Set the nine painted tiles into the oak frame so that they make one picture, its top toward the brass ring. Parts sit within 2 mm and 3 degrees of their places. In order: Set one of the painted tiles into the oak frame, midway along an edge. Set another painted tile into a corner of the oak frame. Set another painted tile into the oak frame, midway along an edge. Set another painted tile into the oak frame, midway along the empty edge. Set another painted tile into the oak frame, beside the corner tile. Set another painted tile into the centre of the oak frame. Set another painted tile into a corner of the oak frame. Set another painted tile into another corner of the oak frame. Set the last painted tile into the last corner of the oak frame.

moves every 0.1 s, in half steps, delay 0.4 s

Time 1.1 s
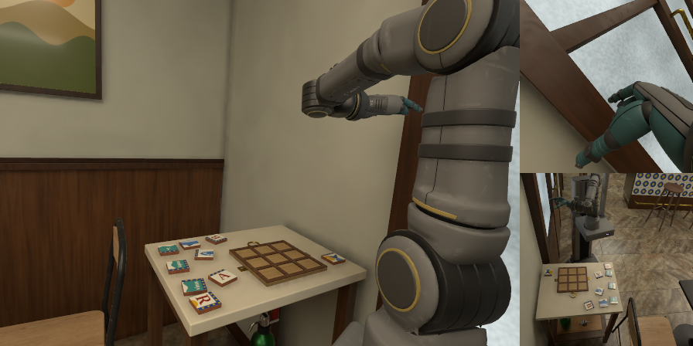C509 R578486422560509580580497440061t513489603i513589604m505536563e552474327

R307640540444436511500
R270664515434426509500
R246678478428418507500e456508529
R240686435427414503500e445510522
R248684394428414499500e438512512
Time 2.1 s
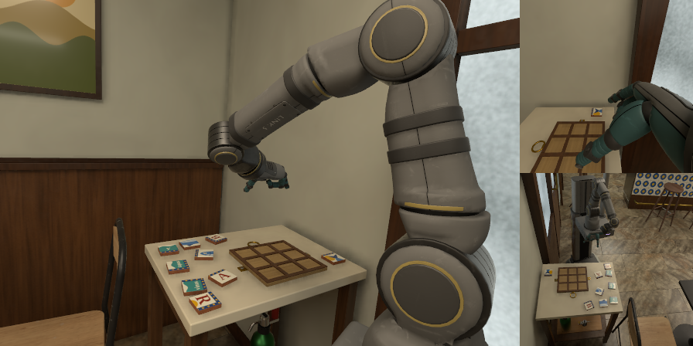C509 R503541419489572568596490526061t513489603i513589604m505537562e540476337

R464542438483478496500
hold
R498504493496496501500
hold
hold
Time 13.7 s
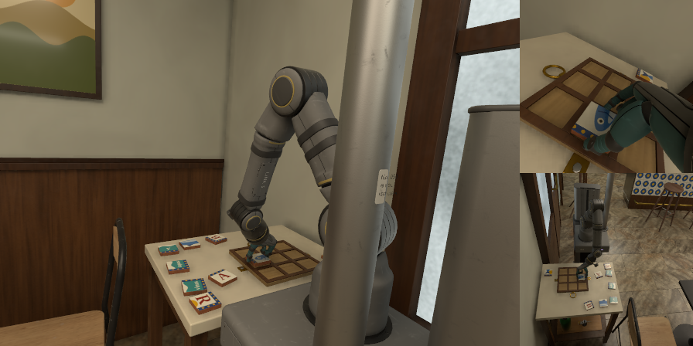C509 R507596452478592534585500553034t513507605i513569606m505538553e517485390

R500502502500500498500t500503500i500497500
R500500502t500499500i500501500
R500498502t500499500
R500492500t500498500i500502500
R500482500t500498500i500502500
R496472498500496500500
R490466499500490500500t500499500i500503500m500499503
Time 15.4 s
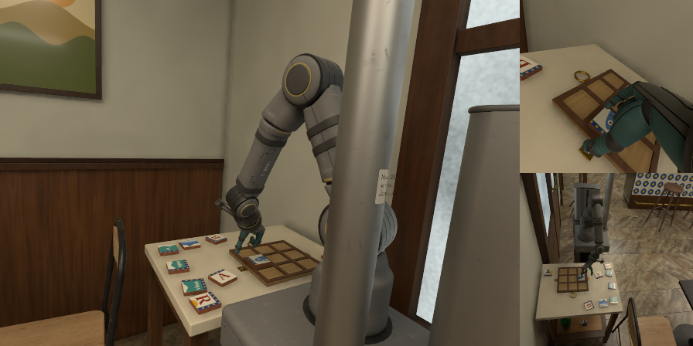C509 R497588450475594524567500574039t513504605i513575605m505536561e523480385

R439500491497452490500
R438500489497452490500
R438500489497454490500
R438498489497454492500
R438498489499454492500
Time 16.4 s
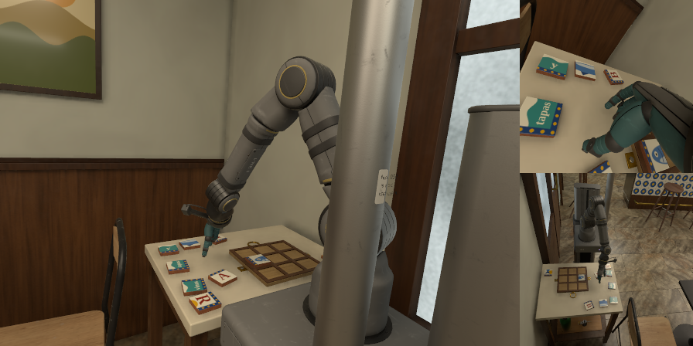C509 R469588444480598501502500600039t513504605i513575605m505537562e520482386

R459522493502470496500
R469524495502476496500
R479520496502484498500
R488516497
R494508499500496500500
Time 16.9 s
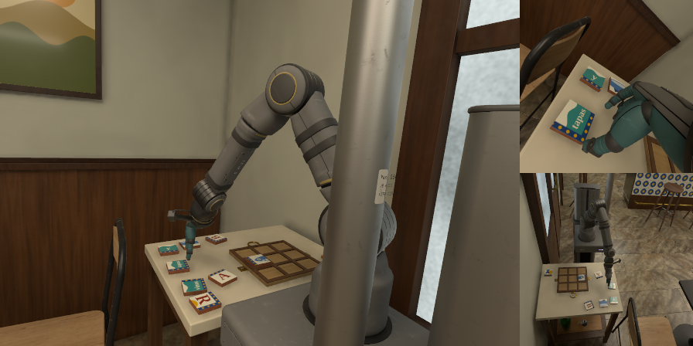C509 R456590441488599497469500595039t513504605i513575605m505537562e515485389

hold
R500500502
hold
hold
R502504502t500496500i500503500
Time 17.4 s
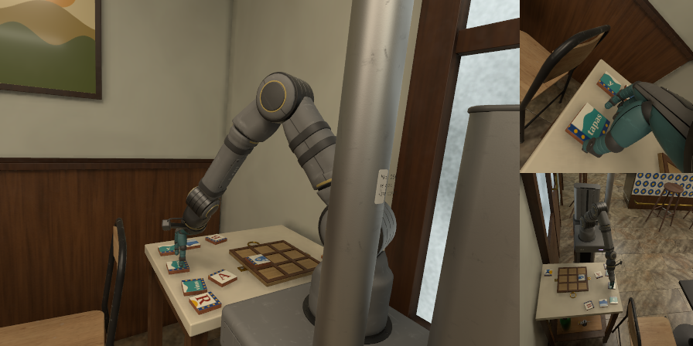C509 R452595440491599496458500591039t513504605i513575605m505537562e511488391

R500510500500502500500
R500518500i500503500e486510502
R498522500
R498520500
R500516502
R500510500
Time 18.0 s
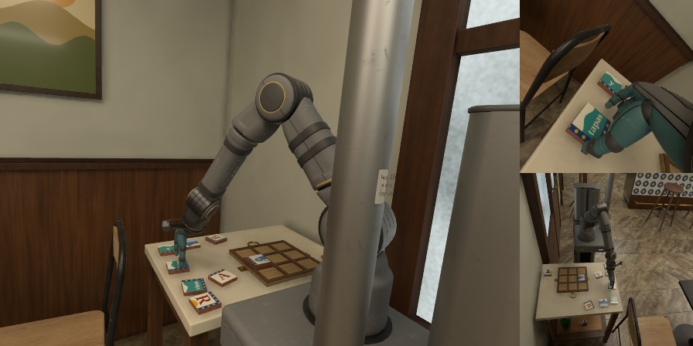C509 R452595440491599496458500591042t513502605i513577606m505537562e511489391

hold
hold
hold
R502498502t500502500i500498500
Rt500505500i500496500
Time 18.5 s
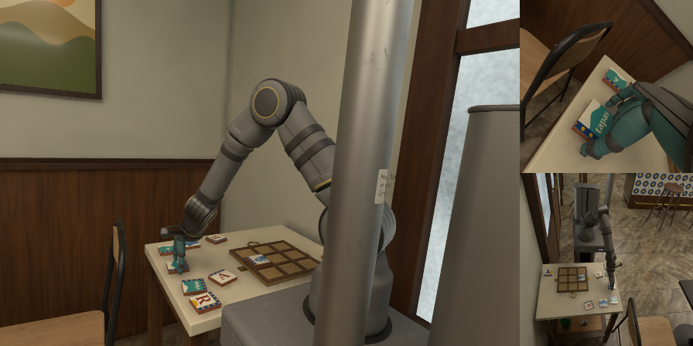C509 R451599440491599496458500591045t513500605i513578606m505537562e509491392

hold
Rt500504500i500496500
Rt500504500i500496500
Ri500496500
Rt500503500i500496500
Rt500501500i500499500
Rt500505500i500495500m500500499
Rt501509500i501491500m500500497
Rt501510500i501489500
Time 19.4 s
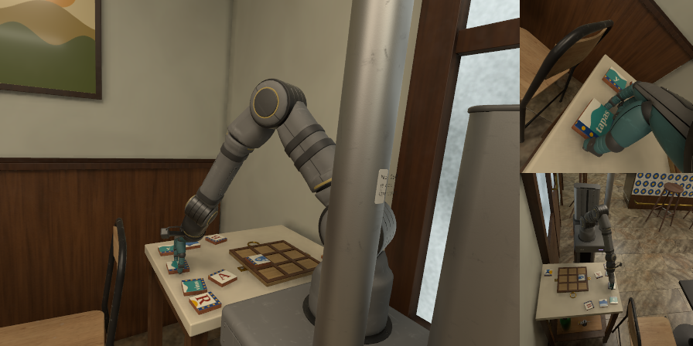C509 R451600440491599496458500591035t513506605i513571605m505537562e509491392

R500494500498500500500t501511499i501489499m500500497
R502486502m500500497
R506476501498504500500t500511499
R516466502500508500500m500500497
R526462499500516500500
R540460499500524498500
R556466498500534498500m500500498
R566472498500542498500
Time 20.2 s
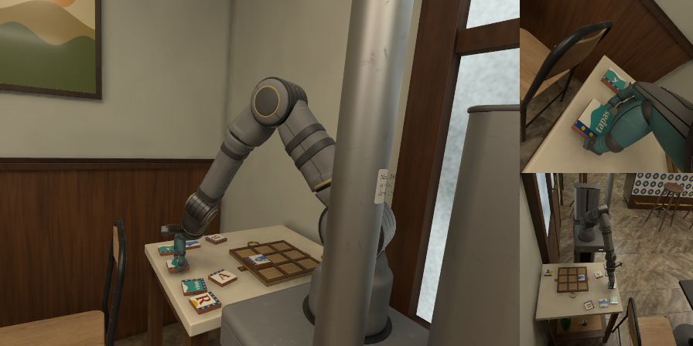C509 R452598440491599495459500591034t513507604i513570605m505537557e509490391

R572480498500546500500
R574486497500546500500m500501499
R574492497500546500500
R574498499500546500500
R572500500500546500500
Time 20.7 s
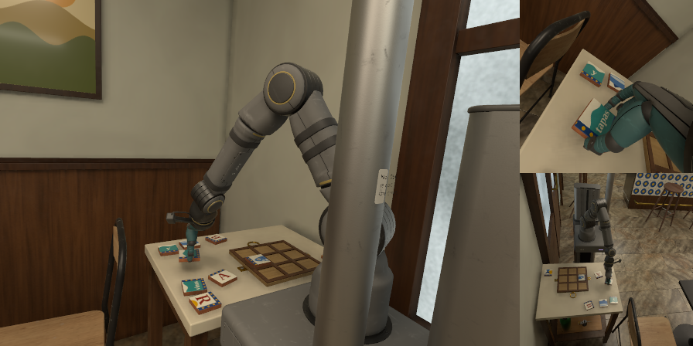C509 R461590439490599497477500597034t513507604i513570605m505537554e515484386

R572500500500546500500
R572500498498546498500
R572500498498546498500
R572500498500546498500
R572500498500546500500
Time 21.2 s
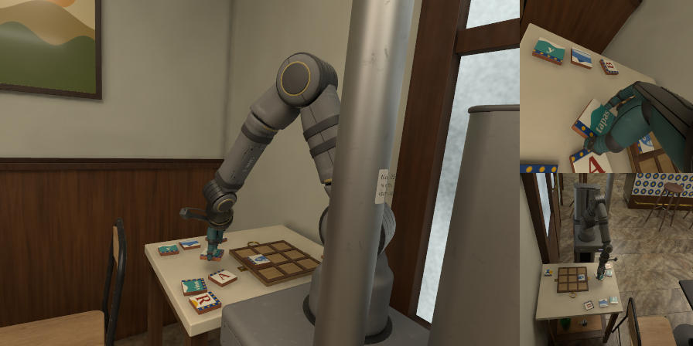C509 R477588439489599501513500599034t513507604i513570605m505538553e520481383

R572498498500546500500
R572500500500546500500
R572502500500546500500
R572506500500546498500
R566510498500542498500
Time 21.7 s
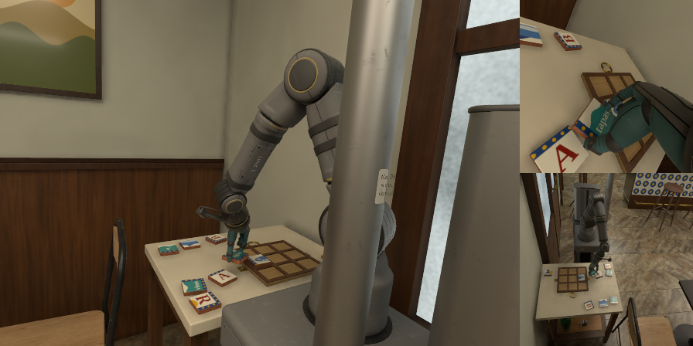C509 R492588438491599504546501589034t513507604i513570605m505538553e523479382

R558516499500538500500
R546520499500530500500
R536522500500524500500
R524518499500516498500
R516516500
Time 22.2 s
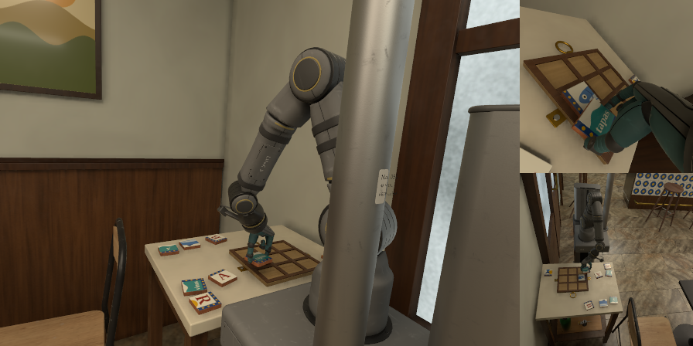C509 R508589438493599507574501568034t513507604i513570605m505538553e525479382

R508508501500504500500
hold
hold
R500500500
hold
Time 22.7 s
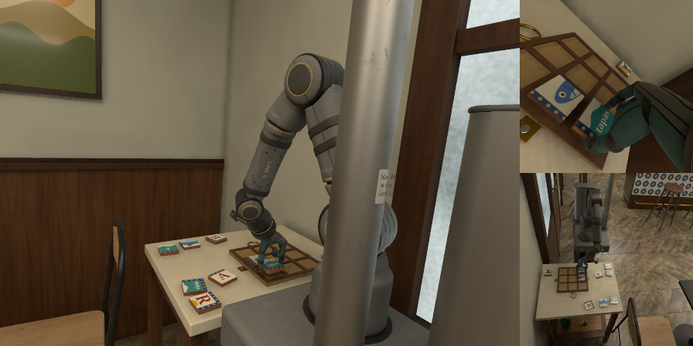C509 R516594438494599509584500554034t513507604i513570605m505538553e523480385

hold
R500502500
R500506498
R500510498
R500510500
R500510502
R500510502
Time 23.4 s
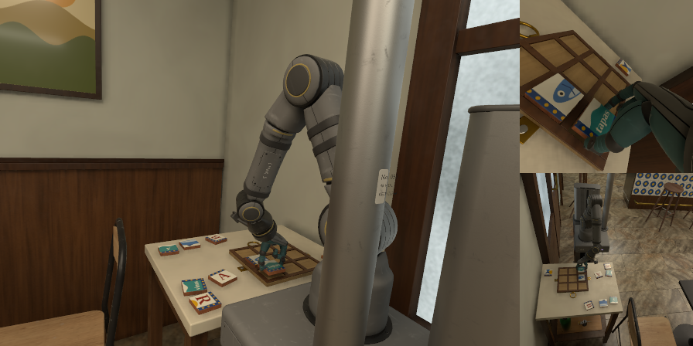C509 R516594438494599509585500553034t513507604i513570605m505538553e523481386

hold
hold
hold
hold
hold
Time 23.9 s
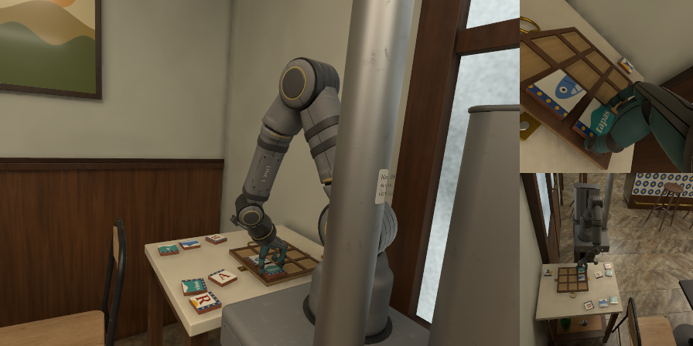C509 R516597437494599509585500553034t513507604i513570605m505538553e521482387

R500502500
Rt501511499
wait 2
Rt501505500i500494500
Rt500499500i500499500
R500500500i500501500
R500498500t500499500i500502500
R500492500t500498500i500502500
R500482500t500497500i500502500
R492472497502498500500t500498500i500502500
R481466494504494502500m500499503
R460466488509488505500m500499506
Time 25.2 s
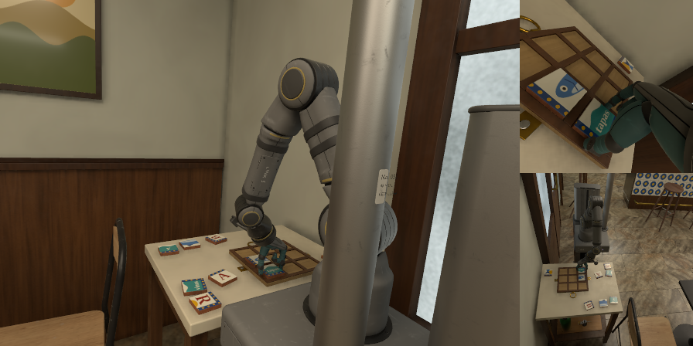C509 R516597437494599509585500553037t513506604i513572605m505538553e521482387

R444470482511484509500m500499506
R421482475516478514500m500500505
R408494468520474516500m500500504
R406508467520474518500
R414518470518476516500
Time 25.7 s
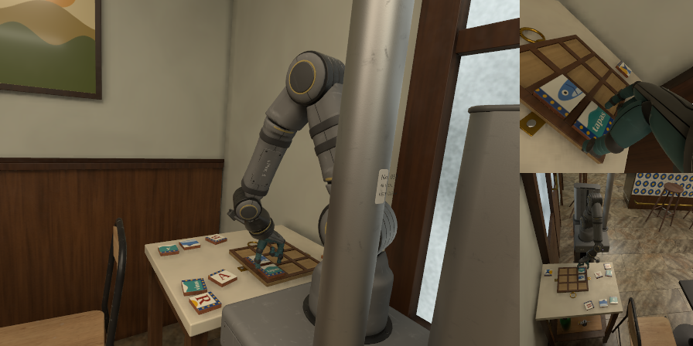C509 R513591436493599511583500556040t513504604i513575605m505537556e525479383

R431524476512480515500
R446526482509484511500
R464522488505490507500
R479518494505494506500e475512495
hold
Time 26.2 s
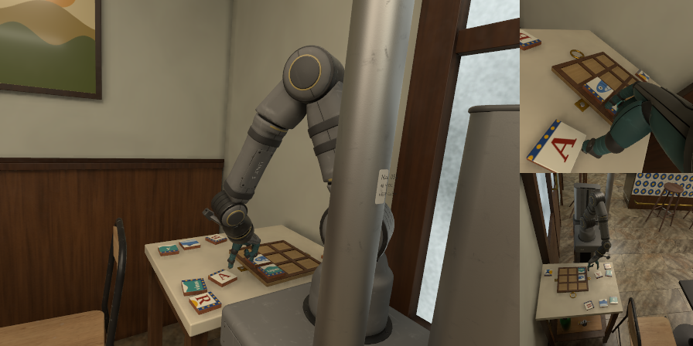C509 R494590430479595522572500570040t513503604i513575605m505537562e521479379

R498504500
hold
hold
R498502504t500498500i500503500
R499508506t500497500
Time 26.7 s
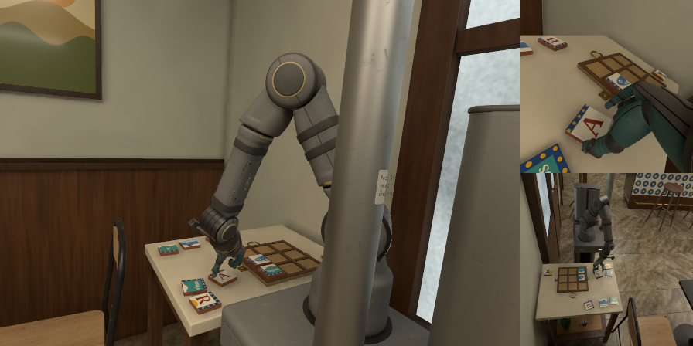C509 R485595427472593525566500575040t513503604i513575605m505537562e515482379

R497516508i500503500
R495522509
R495522509500498500500
R495518507
hold
hold
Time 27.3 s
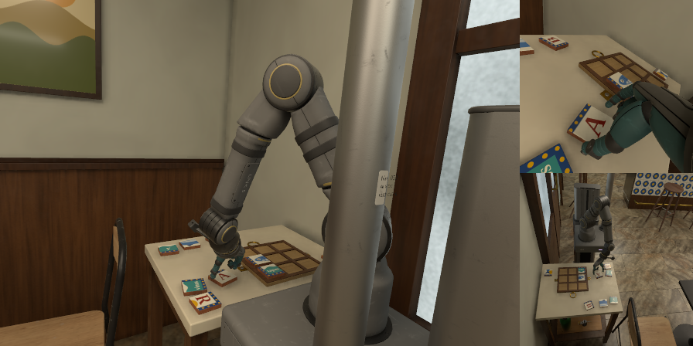C509 R485596428472593525566500575043t513501604i513577605m505537562e513483379

hold
Rt500503500i500497500
Rt500505500i500495500
Rt500505500i500495500
Rt500505500i500495500
Rt500504500i500495500
Rt500504500i500495500
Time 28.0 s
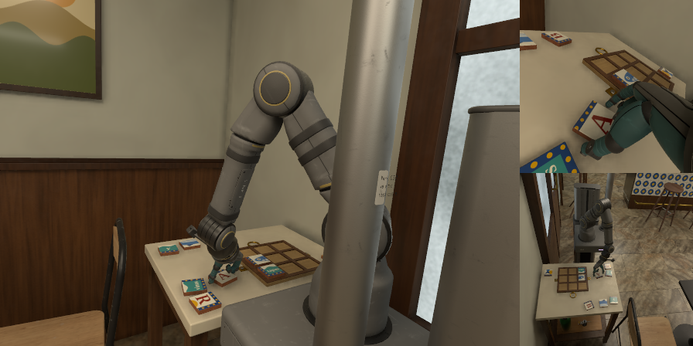C509 R484600429472593524565500576043t513501604i513577605m505537562e510486381

Rt500501500i500498500
Rt500506500i500494500m500500499
Rt500510500i500490500m500500497
Rt501511500i501489500
Rt500512499i501488499m500500497
R500494502m500500497
R502488504
R507476509500502500500m500500497
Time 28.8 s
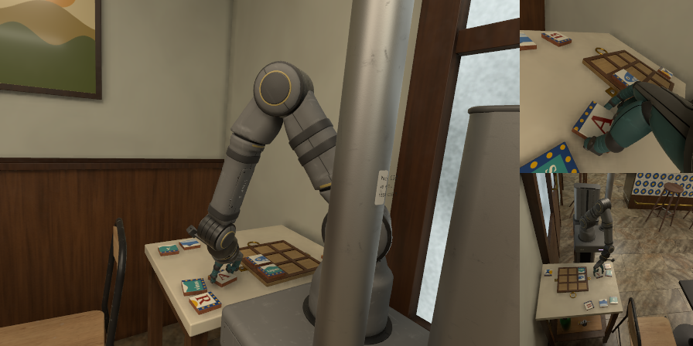C509 R484600429472593524565500576034t513507604i512570605m505537560e510486381

R512468521500504500500
R522462538500508500500
R535462556500510500500t501512499m500500498
R547464575500514500500
R555470592500516500500
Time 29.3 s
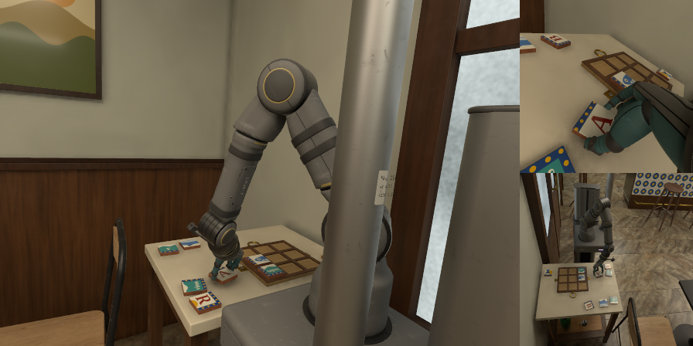C509 R484597430472593525566500576033t512507604i513570605m505537556e512485381

R560478600500518500500m500501499
R562486604500518500500
R562496602500518500500
R562502602500518500500
R557510594500516500500
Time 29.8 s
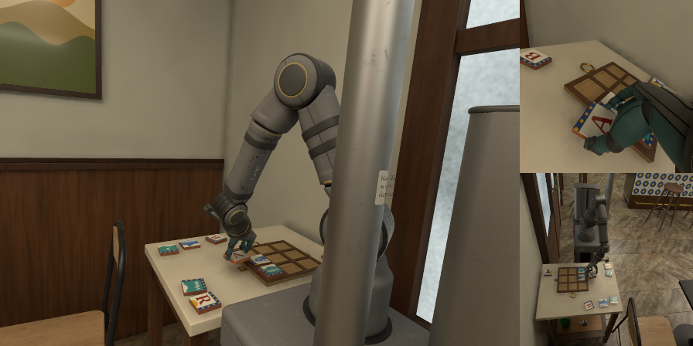C509 R493590444474593527572500569033t513507604i513570605m506537554e519481382

R552516583502514500500
R542520566502512500500
R532520551502510500500
R520518534
R512514521500504500500
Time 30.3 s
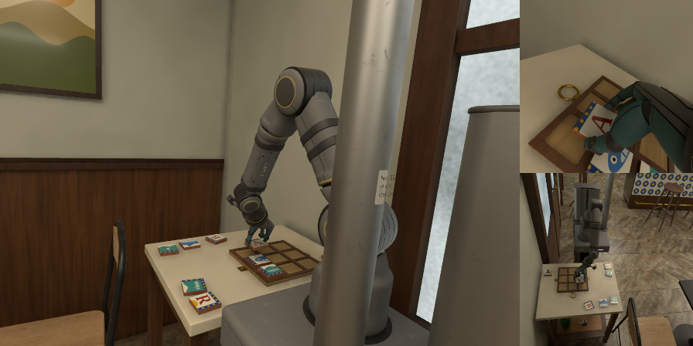C509 R506590466478593529581500559034t513508604i513570605m505538553e519484391

R505508509
hold
hold
R500500500
hold
